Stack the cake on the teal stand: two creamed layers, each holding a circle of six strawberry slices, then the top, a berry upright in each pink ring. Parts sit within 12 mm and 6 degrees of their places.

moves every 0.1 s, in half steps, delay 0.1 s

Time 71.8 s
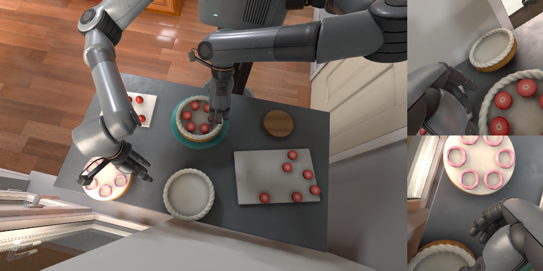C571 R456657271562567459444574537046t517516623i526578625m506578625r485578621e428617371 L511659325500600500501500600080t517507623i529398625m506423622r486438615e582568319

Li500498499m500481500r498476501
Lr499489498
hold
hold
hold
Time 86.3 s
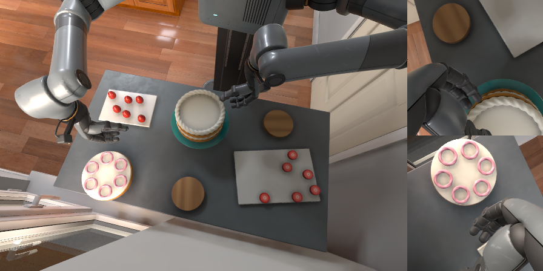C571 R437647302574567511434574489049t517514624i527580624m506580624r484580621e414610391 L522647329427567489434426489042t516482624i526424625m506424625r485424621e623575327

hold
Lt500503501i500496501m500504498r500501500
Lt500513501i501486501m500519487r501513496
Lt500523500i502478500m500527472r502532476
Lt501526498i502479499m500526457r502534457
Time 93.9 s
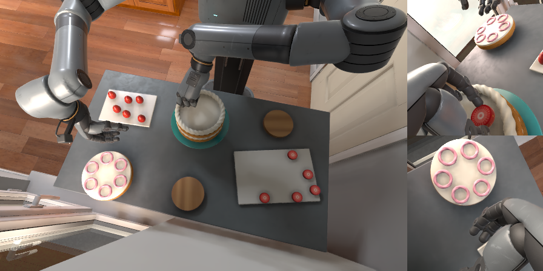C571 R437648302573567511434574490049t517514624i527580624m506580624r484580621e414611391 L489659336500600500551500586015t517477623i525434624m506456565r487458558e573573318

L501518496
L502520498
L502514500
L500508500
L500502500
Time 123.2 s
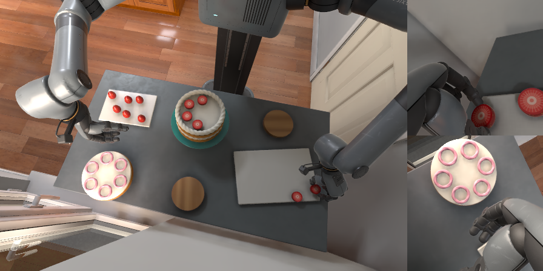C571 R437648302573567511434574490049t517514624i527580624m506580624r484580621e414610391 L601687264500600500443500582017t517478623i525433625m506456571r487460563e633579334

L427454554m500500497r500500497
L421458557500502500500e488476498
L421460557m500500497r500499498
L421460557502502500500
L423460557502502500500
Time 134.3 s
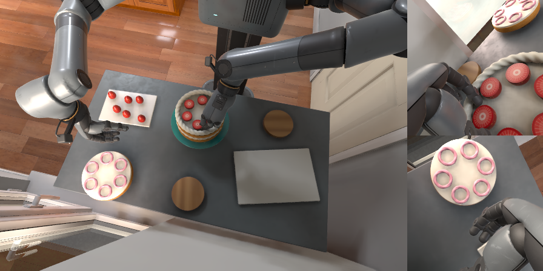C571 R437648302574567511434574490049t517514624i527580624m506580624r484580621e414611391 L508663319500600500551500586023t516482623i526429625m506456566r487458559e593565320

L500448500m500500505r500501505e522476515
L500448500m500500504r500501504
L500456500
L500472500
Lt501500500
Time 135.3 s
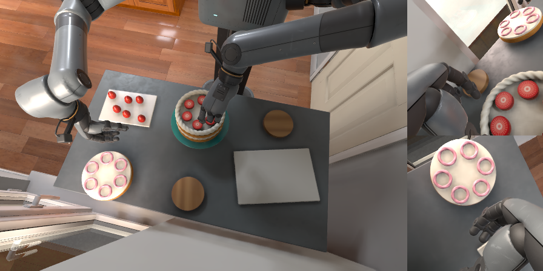C571 R435647303574567510434574490049t517514624i527580624m506580624r484580621e413611391 L507649319500600500552500586036t517490623i527418625m506456575r487460566e597559323

B511500459
R494502501 L494502499500500500500 B515499447
R494502503 B518499438
L496500503 B520499432
B521498428
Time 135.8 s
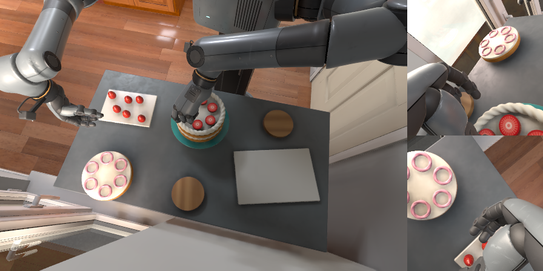C571 R410648318574567496433574504049t517514624i527580624m506580624r484580621e407611410 L483649320500600500568500574036t517490623i527418625m506456575r487460566e572559306

B522498425
R498500502 B521498426
R498500502 B520498431
B519499435
B517499444
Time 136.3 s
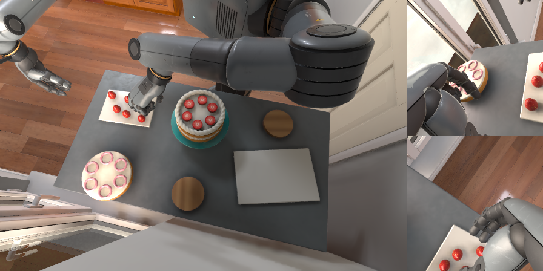C571 R382648347570567476437574522049t517514624i527580624m506580624r484580621e404611436 L453649329500600500585500552036t517490623i527418625m506456575r487460566e535559291

B514499454
B510499465
R504498497 B507499479
R504498497 L504498499 B503500491
R503498495 L504498497
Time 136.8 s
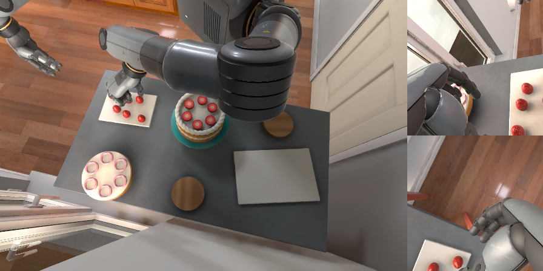C571 R372648361567567467440575529049t517514624i527580624m506580624r484580621e404611447 L440649335500600500591500542036t517490623i527418625m506456575r487460566e518559288

hold
hold
hold
hold
Li500498501m500500501
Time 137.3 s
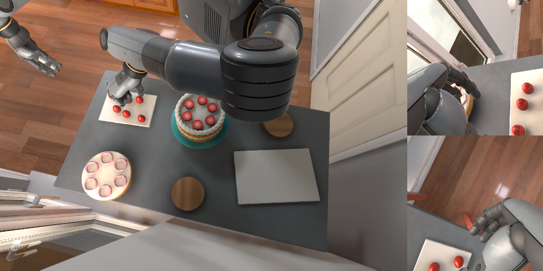C571 R373648360567567468440574529049t517514624i527580624m506580624r484580621e404611446 L441649334500600500591500542036t517490623i527418625m506456575r487460566e519559288

Lt500505501i501492501m500499511r500501505
Lt500513501i501484501m500489532r500497526
Lt500519499i502483499m500460546r498471550
Lt500518497i502485497m500440537r496444549
Li501492497m500447518r495443529
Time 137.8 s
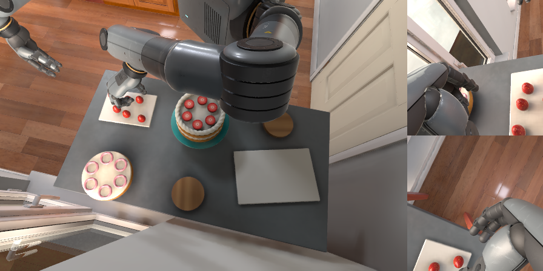C571 R373648360567567468440574529049t517514624i527580624m506580624r484580621e404611446 L441649334500600500591500542070t517505624i528401626m506436616r487449606e518559288

Lt500506499m500474503r497462506
Lm500490499r498480498
Lr499489498
hold
R503500492t500494500i500505500m500506500r500505500 L498500486504492499500t500495502i500503500m500507500r501507500
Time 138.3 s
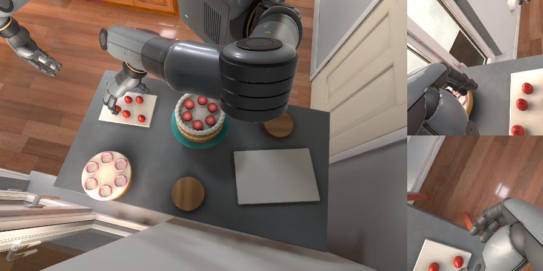C571 R373648361567567468440574529049t517514624i527580624m506580624r484580621e404611446 L441649334500600500591500542096t517513622i529399625m506394624r482394621e518559288

R509502479500504500500t500492500i501507500m500507500r499507500 L493504465512480496500t500489502i499509500m500513500r501512500
R513506464500506500500t500493500 L491506449516470496500i499510499m500513500r501512500
R516506455500508500500m500503500 L490506445518468496500t500488500m500512500r501511500
R520506451500508500500 L490508445518468496500t500492500i500505499m500505500r500505500
R520508451500508500500 L489506447518468498500m500505500r500505500
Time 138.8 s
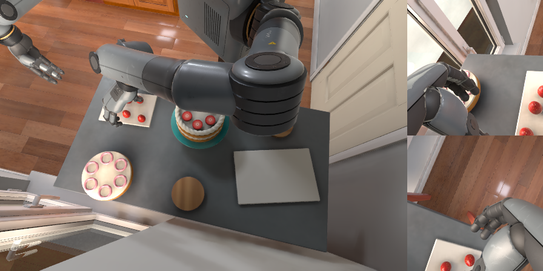C571 R376649351565567464441574532064t517507624i527587624m506587624r484587621e403613440 L439651322502599514577489563071t517498625i527410625m506410624r484410621e523563283

R520508451500510500500 L489506449518468498500t500496498r500503500
R520506451500510502500 L491506447518468496500t500501500i500504500m500504500
R521508449500510500500 L491506447518468496500t500499500i500501500m500501500
R522510451500510500500 L491508447516468496500t500497500
R520510451500510500500 L489508449516468496500t500492500i500501500m500501500
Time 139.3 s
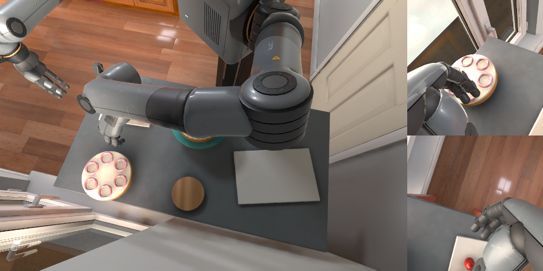C571 R382651337562567459445574537064t517506624i527587624m506587624r484587621e403615431 L435652308499595531554475580065t517496624i527414625m506413624r484412621e526568280

R520510451500508500500 L491510449518468496500t499500500i500499500m500499500
R520510451500508500500 L491510449518468498500t500501500
R519512449500510500500 L491510449518468498500t500502500m500499500
R520514451498510502500 L491510449516468496500e497512496
R522514451498508502500 L493512448516468496500e495512497
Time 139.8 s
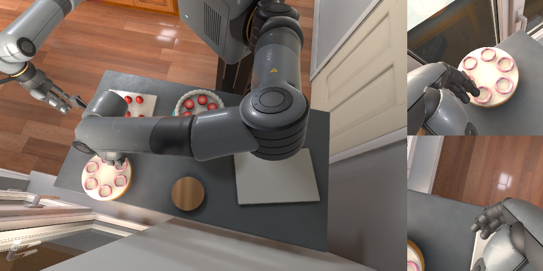C571 R387655323558567453448574542064t517506624i527587624m506587624r484587621e405617420 L432655295490589545526459587064t517494624i527413625m506413624r484412621e527573278

R522514451500508500500 L493514450518468496500
R520516451500510500500 L493516450518468496500
R520516451500510500500 L493516448518468498500
R520516451500510500500 L491516449516468498500
R520518453500510500500 L491516451516468496500
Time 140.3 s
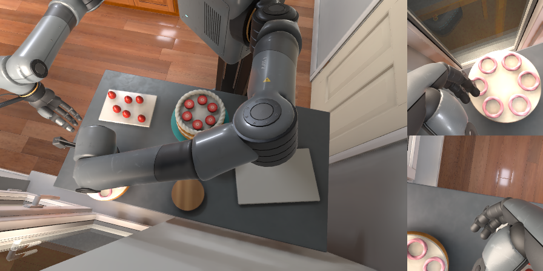C571 R392659309554567449452574546064t517506624i527587624m506587624r484587621e408619408 L430659281478581554498444583064t517494624i527413625m506413624r484413621e526579277

R518518453500510500500 L492516453518468496500
R518518453500508500500e515496460 L492516453518468498500
R520520453500508502500 L493516452518468496500
R518518455498510502500 L493518452516468496500
R517518459498510500500 L493520452516466496500
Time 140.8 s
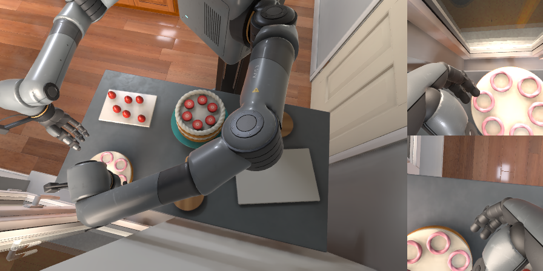C571 R397664296549567444456574550064t517506624i527587624m506587624r484587621e412619397 L427663268464573559472432568064t517494624i527413625m506413624r484413621e522587276

R510518472500506500500 L494524458516468498500
R508520483500504500500 L495528464516472498500
R505518491 L497524476510480499500
R500498500500500500500 L498500500500500500500
hold
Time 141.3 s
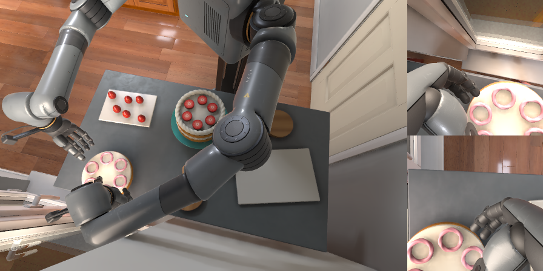C571 R399668292548567443458574552064t517506624i527587624m506587624r484587621e415620393 L425666263456568558462427557064t517494624i527413625m506413624r484413621e519592277

hold
L500498500
hold
R500500500
R498500498500498500500 L499500508500488502500
R495498497500496500500 L499500520502474502500
R495496497500494500500 L503498524502468500500
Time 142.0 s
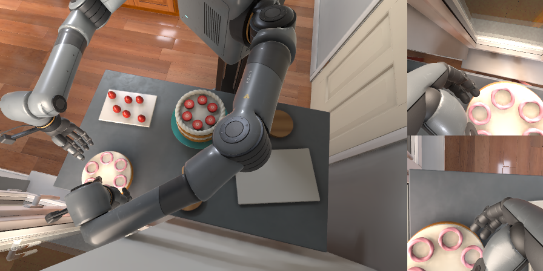C571 R399667292548567443457575551064t517506624i527587624m506587624r484587621e415619393 L425666264452568556459427554064t517494624i527413625m506413624r484413621e521591276

R497496496500494500500 L507498525500466500500
R497496496500496500500 L511500525500466500500
R497496496500496500500 L513500522502466500500
R495496497500494500500 L515496520502468500500
R495498497500494500500 L515498520502468500500
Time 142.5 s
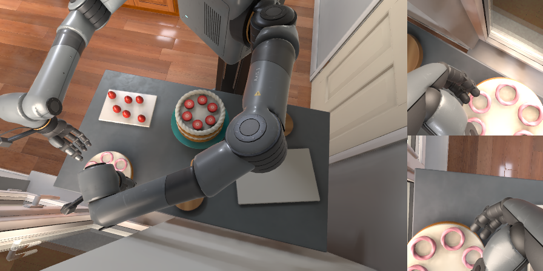C571 R398666291551567445455574549064t517506624i527587624m506587624r484587621e416618391 L427666269438567540445426539064t517494624i527413625m506413624r484413621e525587275

R496498499500496500500 L517498520502466500500
R495496497500496502500 L517498520502466500500
R495496497500494502500 L517500520502466500500
R495496497500494500500 L517500520500468500500e506478503
R495498497500496500500 L517502520500468500500e503480504
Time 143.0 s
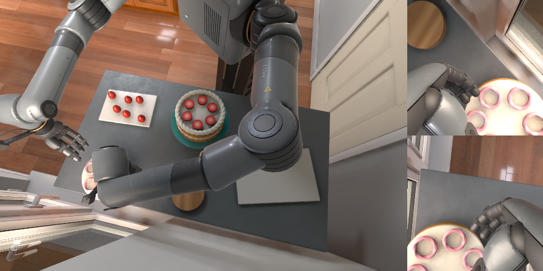C571 R397665290554567449452574547064t517506624i527587624m506587624r484587621e417616388 L431666274427567517435425516064t517494624i527413625m506413624r484413621e530581275

R495496497500496500500 L513504518502466500500e501482504
R498498498500496500500 L510510515502466500500
R498498498500496500500 L508514511502468500500
R498498498 L503510508502480500500
L500504502
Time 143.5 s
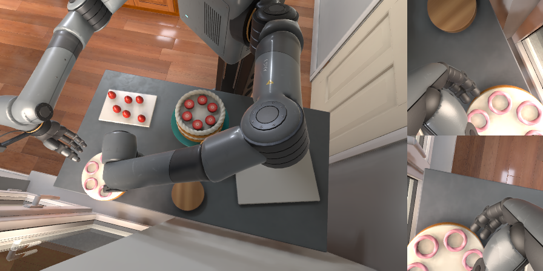C571 R396665289556567451450574545064t517506624i527587624m506587624r484587621e419614386 L434668277425566496434425496064t517494624i527413625m506413624r484413621e529578276

hold
hold
hold
R498500502 L498498502
R499500504 B501500502
R499500506 L499500504 B501500505
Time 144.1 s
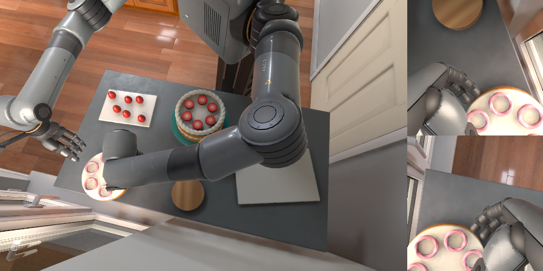C571 R395665289556567451450574545064t517506624i527587624m506587624r484587621e418614386 L434668278425566495434425495064t517494624i527413625m506413624r484413621e529578276

R497500506500502500500 L497500505 B501500507
R497500508 L497500506500502500500 B502500509
R498500512500502500500 L495500509 B502500511
R492500517500502500500 L492500513500504500500 B502500513
R489500522500504500500 L488500516500504500500 B503500513
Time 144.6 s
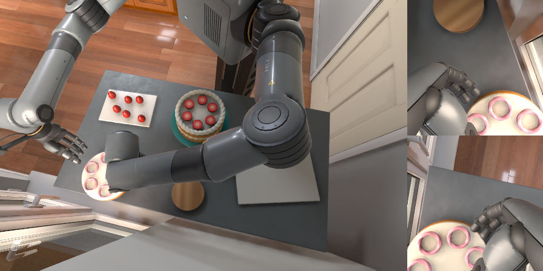C571 R397665287556567452449574544064t517506624i527587624m506587624r484587621e416616385 L436668276426566494434425494064t517494624i527413625m506413624r484413621e531578276

R487500526500504500500 L485500520500504500500 B504500514
R484500530500506500500 L481500521500506500500 B504500516
R482500533500506500500 L481500523500506500500 B504500518
R483500535500506500500 L481500525500506500500 B504500519
R483500537500506500500 L477498527500506500500 B504500520
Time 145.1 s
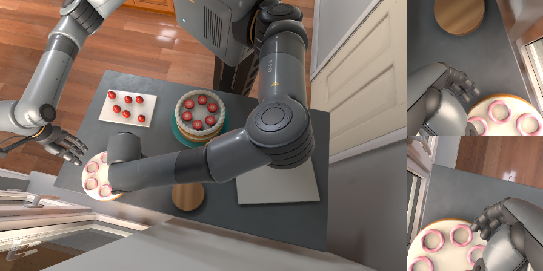C571 R398665286556567452449574544064t517506624i527587624m506587624r484587621e410619386 L437668275426567493434425493064t517494624i527413625m506413624r484413621e532579276

R481498539500506500500 L474498530500508500500 B504500521
R477500541500508498500e478504543 L474500530500508500500 B505500522
R474502544500508498500e476502548 L472500532500508500500 B505500523
R474500546500508500500 L470500532500508500500 B505500523
R474500548500508500500 L470500532500510500500 B505500524
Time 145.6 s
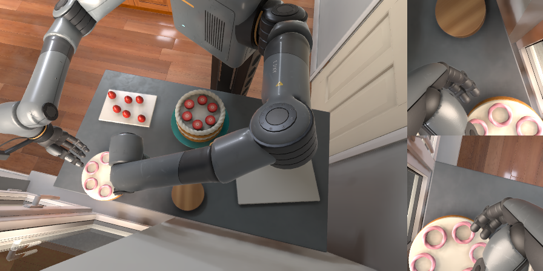C571 R399665285557567452448574543064t517506624i527587624m506587624r484587621e403620387 L438668274426567492434426492064t517494624i527413625m506413624r484413621e534580276

R473498550500508500500 L468498535500510500500e467496509 B505500524
R472500548502510500500 L469500537500510500500 B505500524
R471500550502510500500 L467500537500510500500 B506500524
R471500550500508500500 L466500535500508500500 B506500524
R470500548500508500500 L466500535500508500500 B505500524
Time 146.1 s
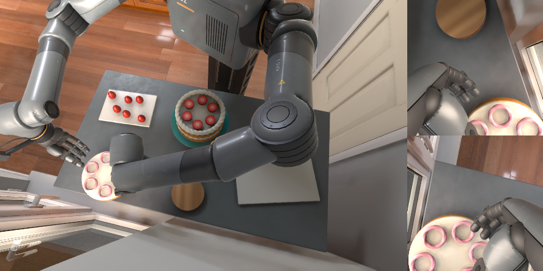C571 R400665285557567453448574543064t517506624i527587624m506587624r484587621e397622387 L439668274426567492433426492064t517494624i527413625m506413624r484413621e534580277

R472500548500510500500 L466498535500510500500 B505500523
R473498550500510500500 L468498535500510500500 B505500523
R473500550500508500500 L468498535500510502500 B505500522
R472500546500508498500 L466500535500510502500 B504500521
R472500544502508498500 L468500533500508500500 B504500520
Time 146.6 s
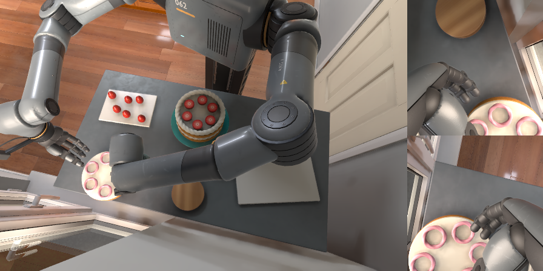C571 R400665285557567452448574543064t517506624i527587624m506587624r484587621e392621388 L438668275426567493434425493064t517494624i527413625m506413624r484413621e535582278

R472498544502508500500 L470500530500508500500 B504500519
R475500542500508500500 L472498528500508500500 B504500518
R477500539500508500500 L474500528500508500500 B504500517
R479500537500508500500 L476500528500508500500 B504500515
R480500533500506500500e493484535 L477500523500506500500 B503500513
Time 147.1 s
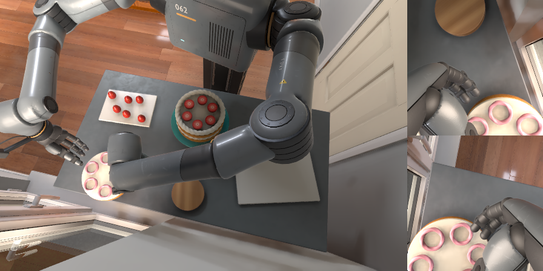C571 R398665286557567452449574543064t517506624i527587624m506587624r484587621e389619389 L437668275426567493433426493064t517494624i527413625m506413624r484413621e534583279

R482500531500504500500 L479500521500506500500 B502500512
R482498529500504500500 L480500519498506500500 B502500510
R485498524500506500500 L484500518 B502500508
R487500520 L486498514500504500500 B502500506
R490500515500502500500 L487500512 B501500505
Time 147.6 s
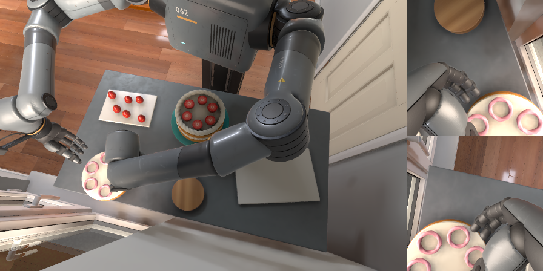C571 R397665288556567451449574544064t517506624i527587624m506587624r484587621e387616391 L436668277426567494433426494064t517494624i527413625m506413624r484413621e533583280

R491500511500502500500 L491500507500502500500 B501500503
R493500509500502500500 L493498507500502502500
R495500509500502500500 L493498505
R497500506 L495500505500502500500
R497500505
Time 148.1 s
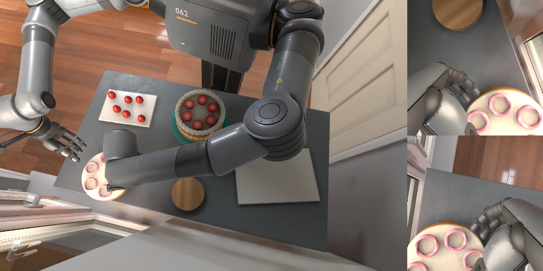C571 R396665289556567451450574544064t517506624i527587624m506587624r484587621e387615393 L434668277426567495434425495064t517494624i527413625m506413624r484413621e532584280

hold
L500500500
hold
hold
R494502489500484500500
R491504477500470500500
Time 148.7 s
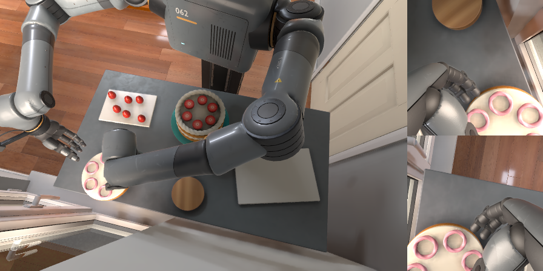C571 R395665289558567453448574542064t517506624i527587624m506587624r484587621e387615392 L434668278426567495434425496064t517494624i527413625m506413624r484413621e531584280

R490506471500464500500
R490506473500464500500 L500502500500498500500
R490506473500466500500
R492504473500466500500
R494504473500464500500
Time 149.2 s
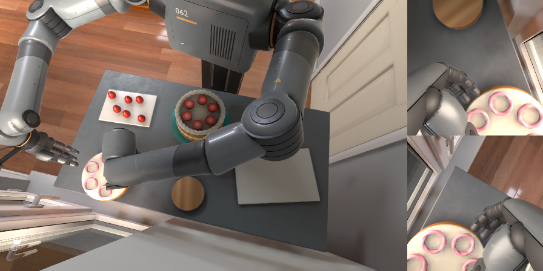C571 R393667282570567475437574523064t517506624i527587624m506587624r484587621e389618379 L434668278426567494434425495064t517494624i527413625m506413624r484413621e531584280

R496504470498464500500
R498506470498466500500 L500500500500498500500
R500506470500466500500
R500504472500464500500
R500504474500466502500
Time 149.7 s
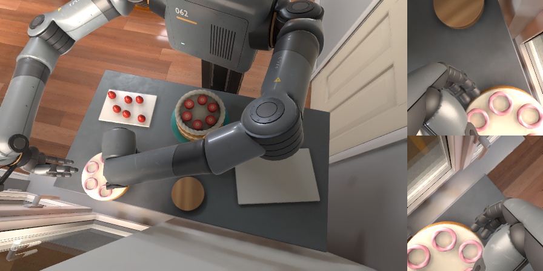C571 R392668275575566500434575500064t517506624i527587624m506587624r484587621e393619365 L434668278426567493434425494064t517494624i527413625m506413624r484413621e531584281

R500502484500480502500
R501500494
hold
hold
R500524502 L501526504
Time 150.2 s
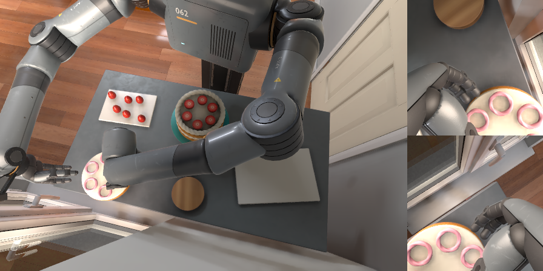C571 R392668273574567507433574494064t517506624i527587624m506587624r484587621e395618361 L434668278426567493434425494064t517494624i527413625m506413624r484413621e531584281

R500552500 L501552504
R500570500 L500570502
R498574500498502500500 L500572500500500498500
R502564500 L500564502
R502548502 L500550502
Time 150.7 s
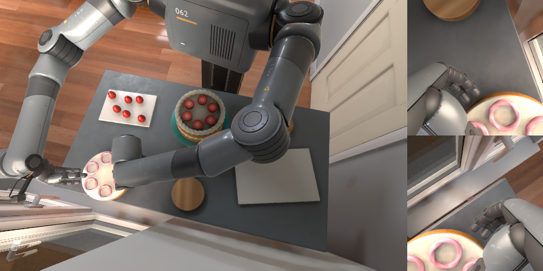C571 R392685273574567506433574494064t517506624i527587624m506587624r484587621e398625360 L433685278426567494433426494064t517494624i527413625m506413624r484413621e527594281

R504532501 L498532502
R504518501 L498516500
L498508500
R504510499m500503501
hold
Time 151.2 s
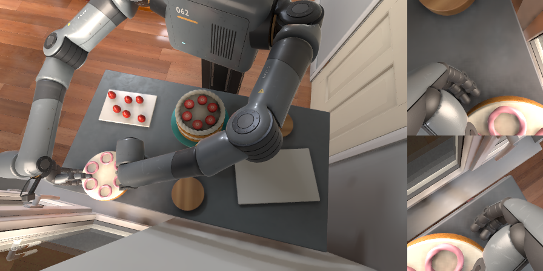C571 R392689273573568505432573494062t517506624i527586624m506584624r484587621e399626360 L433689279427568493433426494063t517494624i527414625m506415624r484413621e526597282

Ri500501501m500504501 Lm500497501
R506508499t500503500i500496501m500499501r500497500 Lt500498500i500502500m500502501r500503500
R512504500t500505500i499494500m500495500r500495500 L488504500t500495500i500504500m500505501r500505500
R520502501i500496500e493496509 L480500499i500504500m500505500
R521500503t500504500i500496500m500495500r500495500 L477500497t500495500i500505500m500505500r500505500
R517500504t500499500i500495500m500495500r500495500 L482500498t500496500i500505500m500506500r500505500
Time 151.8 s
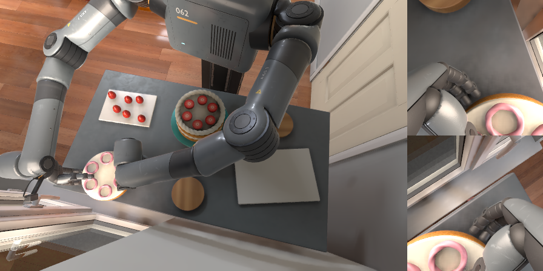C571 R395689273573568506433574494054t516510624i527581625m506580625r484583621e398626361 L431690278427568494433426494054t517490624i527418625m506420625r484417621e524598283

R514500502m500495500r500495500 L488500500t500496500i500505500r500505500
R510500501i500495500m500495500r500495500 L492500499t500496500i500505500m500505500r500505500
R506500499i500499500m500495500r500495500 Lt500496500i500500499m500506500r500505500
Ri500501500m500495500r500495500 Lt500496500i500499500m500506500r500505500
Ri500501500m500495500r500495500 Lt500500499i500501500m500501500r500501500
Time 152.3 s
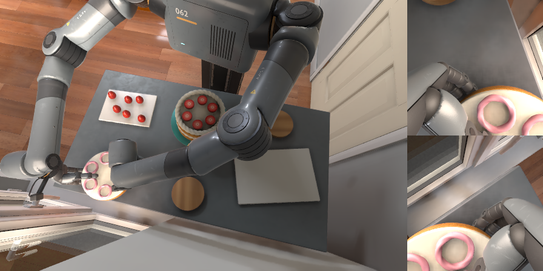C571 R397690273574567506433574494050t516509624i526577625m506573625r485576621e397627362 L428690278426567494433426494044t517485624i526422625m506427625r485423621e522599284

Rt501503500i500498500m500499500r501494500 Lt500496500i500505500m500500499r500501500
Rt501507500i500495500m500499499r500499500 Lt500493499i499506499m500501498r500501500
Rt501509500i500494500m500499499r500499500 Lm500502499
Ri500495499r500498500 Lt500492499i500505500m500504499r500502499
Rt500508499i499493499m500496499r500498500 Lt501493499
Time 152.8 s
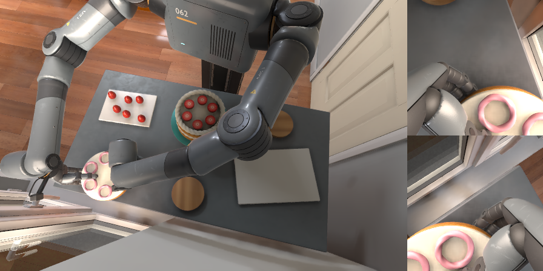C571 R398690273574567506433574494042t517514624i526576625m506570624r485572621e398627362 L428690278426567493433426494040t516482623i526424624m506428624r485425621e522599283

Ri499493499m500495499
Rr500498499 Lr500501500
R502498500
hold
hold
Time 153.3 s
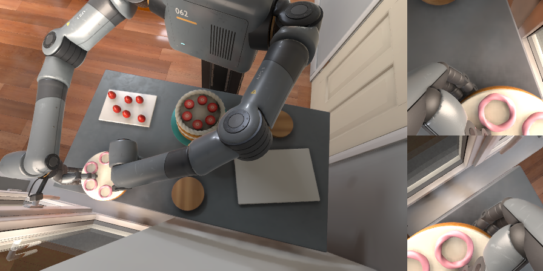C571 R398690273574567506434575494037t517517623i526573624m506568624r485570621e398627362 L428690278426567493433426494038t517481623i526424625m506429624r485426621e522599283

R506476501 L504476501
R512450502 L510452503
R527430504 L525430503
R541420506500502500500 L541418503500502500500
R553414507500504500500 L553412503500504500500
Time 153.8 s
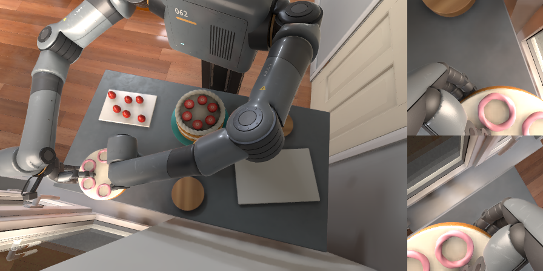C571 R403676274574567505434575495036t517518623i526573624m506567624r485570621e395623365 L433677278426567494434425495037t517480623i526424625m506429624r485426621e529589280

R560414508500504500500 L559412502502504498500
R564416507500504500500 L561414502502504498500e570438492
R564418507500504500500 L563416503500506500500e572440498
R566424507500504500500 L563422503
R564432507 L561430504502504498500
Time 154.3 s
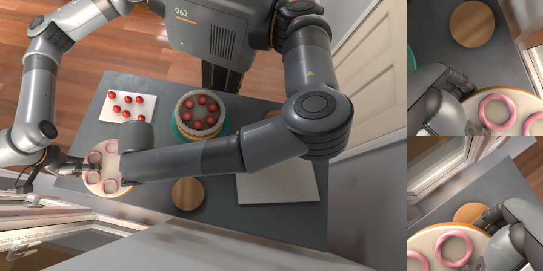C571 R420654276574567501433574497036t517518623i526573624m506567624r485570620e392618367 L450655279425566496434425497037t517480623i526424625m506429624r485426621e549573279

R551454505500502500500 L551452503502504498500
R535480503 L535478503
R516496502 L514494502
L502498500t500497500i500505499r500501500
hold
